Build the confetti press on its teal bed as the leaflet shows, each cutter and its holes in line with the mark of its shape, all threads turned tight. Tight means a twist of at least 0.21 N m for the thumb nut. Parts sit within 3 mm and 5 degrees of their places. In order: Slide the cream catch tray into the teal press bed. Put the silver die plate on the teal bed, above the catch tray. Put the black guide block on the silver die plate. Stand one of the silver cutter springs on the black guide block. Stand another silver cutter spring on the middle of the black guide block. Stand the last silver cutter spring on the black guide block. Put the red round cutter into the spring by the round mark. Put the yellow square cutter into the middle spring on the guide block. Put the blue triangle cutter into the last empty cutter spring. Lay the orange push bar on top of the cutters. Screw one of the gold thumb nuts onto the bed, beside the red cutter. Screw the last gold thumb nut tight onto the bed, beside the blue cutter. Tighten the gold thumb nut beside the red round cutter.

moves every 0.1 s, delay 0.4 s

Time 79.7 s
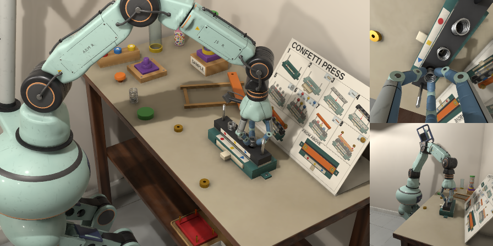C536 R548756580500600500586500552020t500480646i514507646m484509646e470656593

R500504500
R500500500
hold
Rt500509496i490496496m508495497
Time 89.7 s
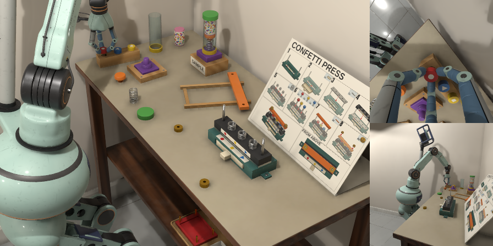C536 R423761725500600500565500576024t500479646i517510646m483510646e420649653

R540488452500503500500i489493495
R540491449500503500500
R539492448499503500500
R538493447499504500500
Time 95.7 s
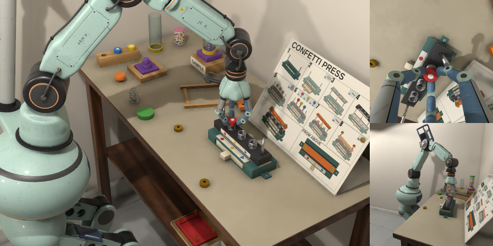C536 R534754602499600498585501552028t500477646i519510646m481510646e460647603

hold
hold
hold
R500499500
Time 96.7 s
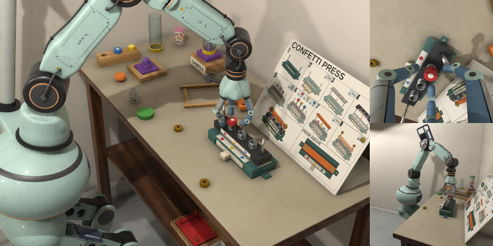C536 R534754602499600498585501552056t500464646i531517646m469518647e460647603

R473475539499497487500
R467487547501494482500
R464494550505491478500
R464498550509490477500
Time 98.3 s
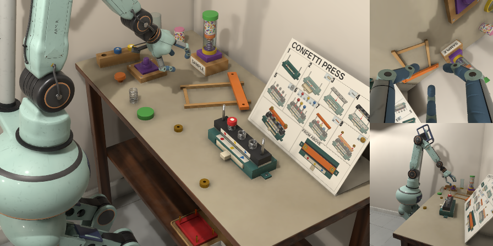C536 R490741672545578543538439570056t500464646i531518646m469518647e418628604

R465510557483485515500
R468511553481487515500
R469511552479488512500
R469512551479490508500
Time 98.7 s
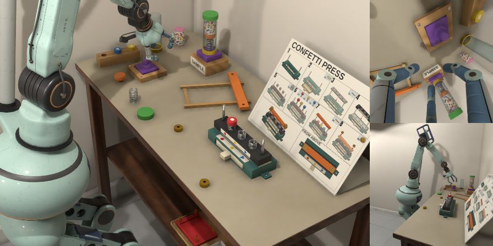C536 R474745696525586544529450581056t500464646i531518646m469518647e424630613

R471513547482492503500
R474513542486493499500
R479510533491495499500
R485507523496497500500
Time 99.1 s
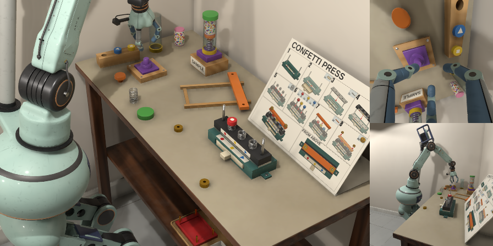C536 R462749716503597523521477595056t500464646i531518646m469518647e431641635

R493504512
R498502504
hold
hold
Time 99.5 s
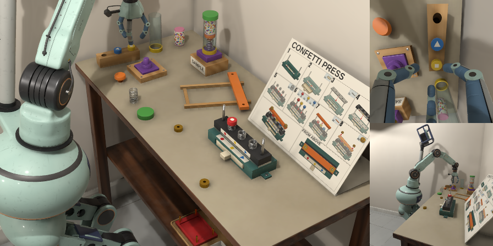C536 R449754735500600500511500599056t500464646i531518646m469518647e430656657

R500509499t500504500i496498500m504498500
R499518499
R499521500t500504500i496498500m504497500
R500519500t500504500i496498500m504497500
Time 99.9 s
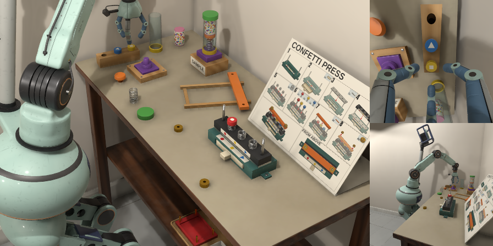C536 R448755737500600500510500599056t500464646i531518646m469518647e429659659

R500513500t500504500i496498500m504498500
R500505500t500504500i496498500m504498500
R500501500t500504500i496498500m504498500
Rt500504500i496498500m504498500
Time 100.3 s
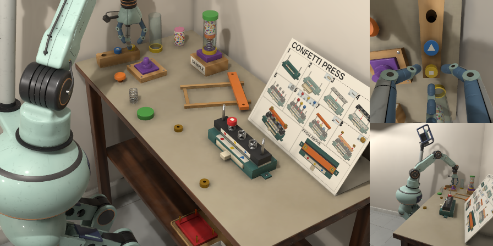C536 R448762737500600500510500599047t500468646i527515646m473515647e430661661

Rt500504500i496498500m504498500
Rt500504500i496498500m504498500
Rt500504500i496498500m504497500
Rt500504500i496498500m504497500
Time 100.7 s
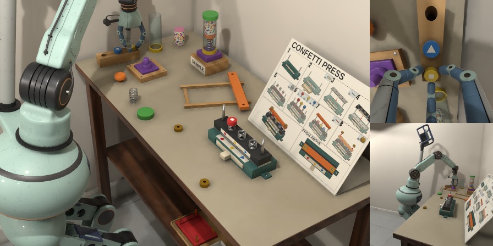C536 R448764737500600500510500599036t500474646i522513646m478513647e430662662

Rt500502500i501500500m501500500
Rt500503498i495497497m505497497
Rt500507497i490494495m511494495
Rt500510496i486492493m514492493
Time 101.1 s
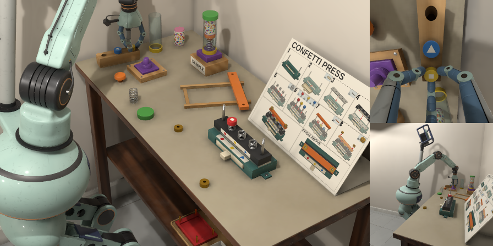C536 R448764737500600500510500599027t500478646i518511647m482511647e430662662

R500499500t500510496
R500496500
R500489500
R500476500
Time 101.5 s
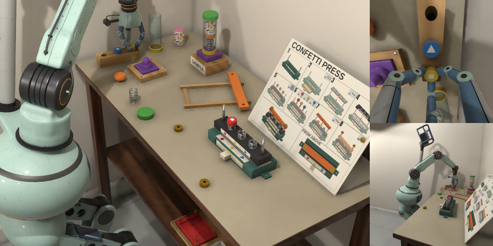C536 R448765737500600500510500599024t500479646i517510646m483510646e430662662

R501465498500499500500
R507461487
R515462475
R523469459
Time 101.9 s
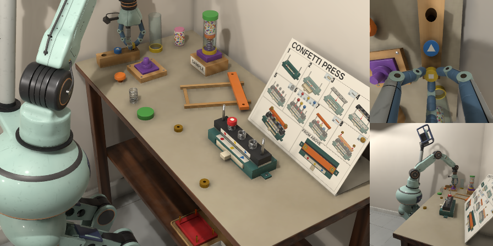C536 R448761737500600500510500599024t500480646i517510646m483510646e430661661

R527478448500499500500
R529484443
R529487441499499500500
R529490441499498500500
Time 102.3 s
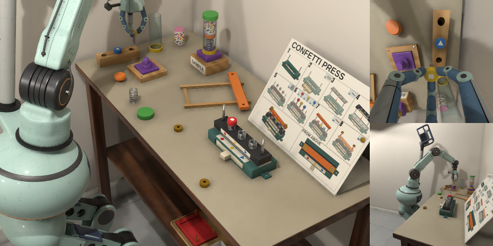C536 R452745729500600500509500600024t500480646i517510646m483510646e429653653

R529491441
R529492442499499500500
R530493442499499500500
R531494442499498500500
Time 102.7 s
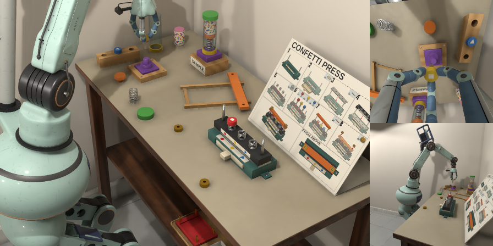C536 R465738703500600501507499600024t500480646i517510646m483510646e431640634

R532494442
R533495442499499500500
R534495443499498500500
R536495443
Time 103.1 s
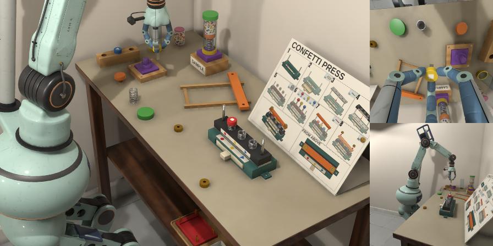C536 R477735678500600501505499600024t500480646i517510646m483510646e429633619

R536497444499499499500
R538498444499499499500
R539498446499498500500
R541499446
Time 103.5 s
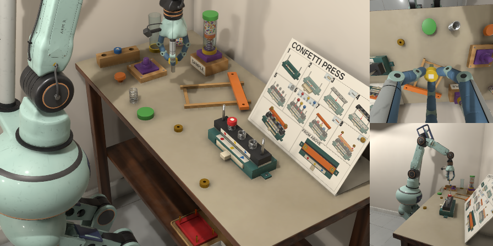C536 R489732655499600501503499600024t500480646i517510646m483510646e427631610

R542501447499499499500
R543503449499499499500
R545505450
R546508452499499500500
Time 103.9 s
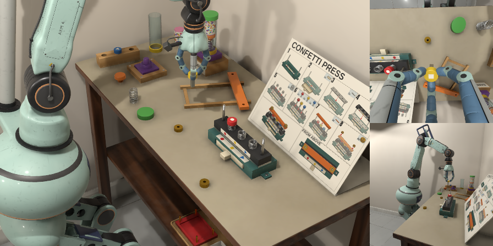C536 R507731628499600501500499600024t500480646i517510646m483510646e430631607

R544512457500498499500
R539517465
R531521474
R520522485
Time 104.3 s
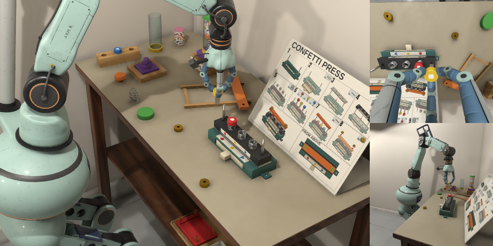C536 R525732606499600501499499600024t500480646i517510646m483510646e443636604

R510520493
R503512498
R500504500499500500500
hold
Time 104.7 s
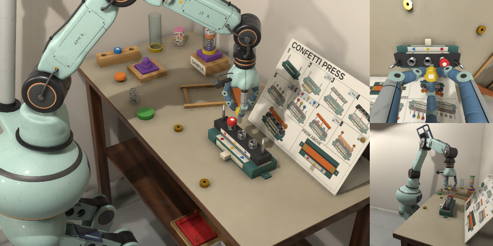C536 R540740592500600501498499600024t500480646i517510646m483510646e458645599

hold
Ri488493495m512492494
R499502500499500499500
R498504500498500498500
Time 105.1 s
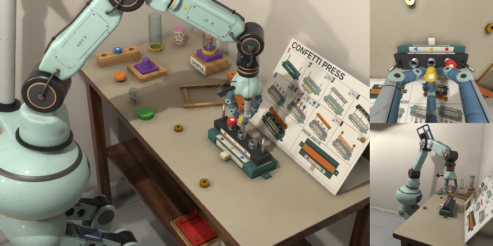C536 R541744591500600500497500600024t500480646i517510646m483510646e462648598

R499505500
R500505500
R500505500
R500505500
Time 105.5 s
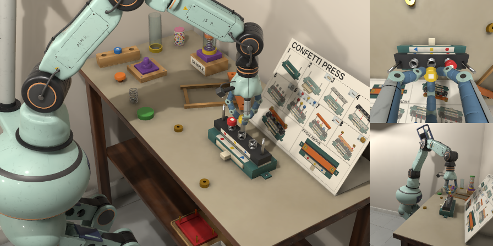C536 R541744591500600499498501600024t500479646i517510646m483509646e461648598

R500506500
R500506500
R500505500
R500505500
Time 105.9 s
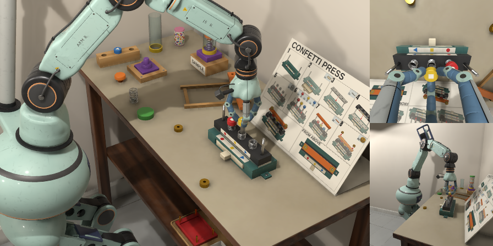C536 R541746591501600498498502600024t500479646i517510646m483509646e461648598

R500505500
R500506500
R500506500
R500506500
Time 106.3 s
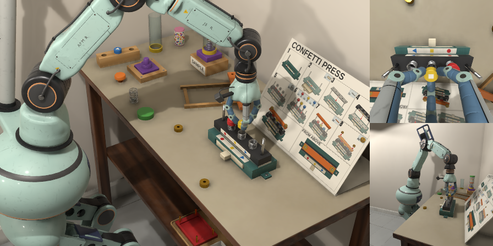C536 R541749591501600498498502600024t500479646i517510646m483509646e462649598

R500505500
R500505500
R500506500
R500505500
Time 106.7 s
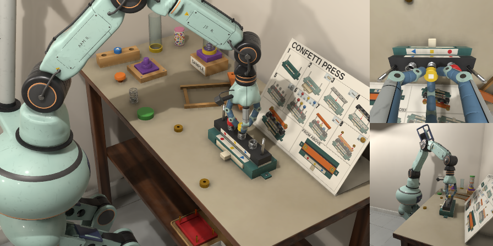C536 R541752591501600498498502600024t500479646i517510646m483509646e463649598

hold
hold
Rt500508497i491494496m509495496
Rt500503499i497498499m503498499
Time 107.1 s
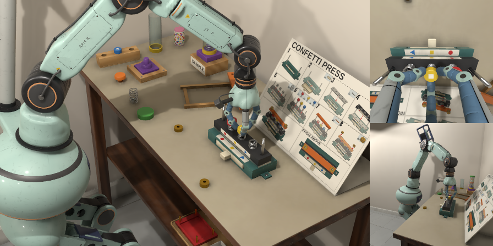C536 R541754591501600498498502600024t500479646i517510646m483509646e464650598

Rt500499500i501501500m499500500
Rt500497500i503502500m497501500
R500500500t500495500i504502500m496502500
Rt500485500i514508500m486508500
Rt500488500i512506500m488507500
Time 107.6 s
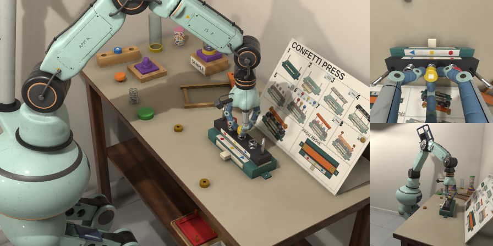C536 R541754591501600498498502600025t500479646i517510646m483510647e464650598

Rm492505500
hold
Ri501501500
hold
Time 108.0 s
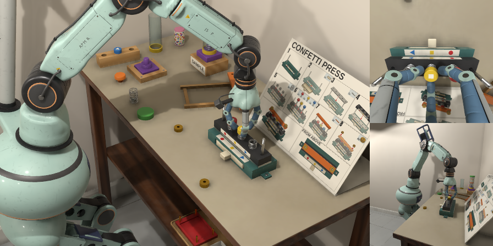C536 R541754591501600498498502600033t500474646i521512646m479511647e464650598

hold
R500499500
R500497500
R500493500
R500484500
R498476502500500499500
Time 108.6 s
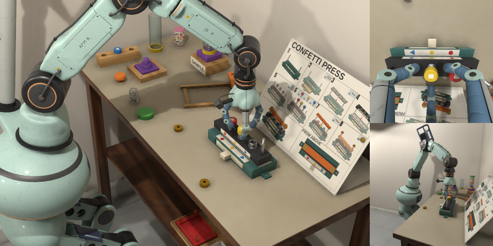C536 R541754591501600498498502600056t500464646i531518647m469517647e464650598

R490470512499499497500
R480469525499498495500
R470477538498498490500
R463488546497497484500
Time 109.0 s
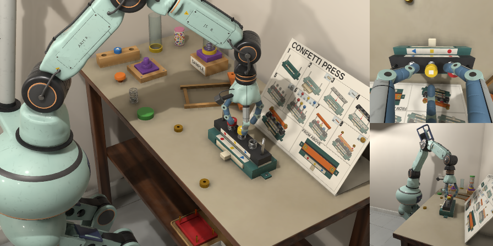C536 R541749591502600498498502600056t500464646i531518647m469517647e463649598

R460496548502496481500
R460500548508495480500
R461503547511495480500
R461504547512494481500
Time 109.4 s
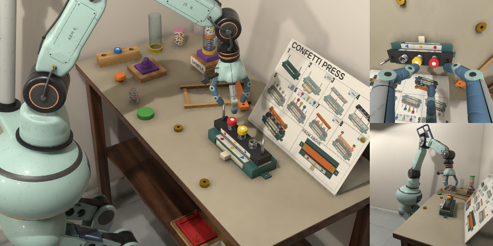C536 R531738604514599495495505600056t500464646i531518647m469517647e448639603

R461506547513493484500
R461507547514493489500
R462508548512493495500
R462508550510492500500
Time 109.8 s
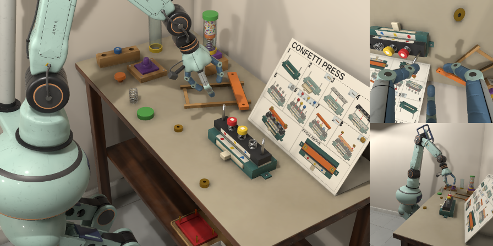C536 R515738625544590508488497599056t500464646i531518647m469517647e424629604

R461508553509492503500
R461508554509491505500
R460509554508491507500
R460509553506491508500
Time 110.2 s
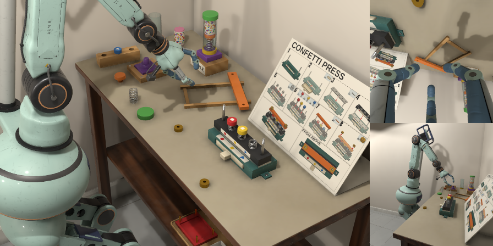C536 R499741646554579528477482596056t500464646i531518647m469518647e414627601

R461509553502492511500
R460509554498492514500
R461508553493492516500
R462508552489493517500
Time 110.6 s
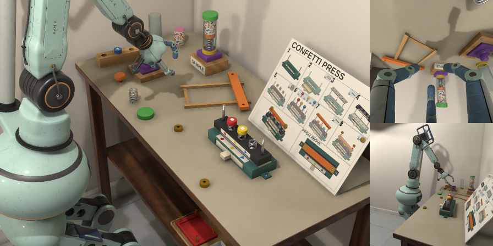C536 R483744668544578544467469589056t500464646i531518647m469518647e416627602

R464507551486493516500
R464508551483493517500
R464508551481495513500
R464508551480496508500
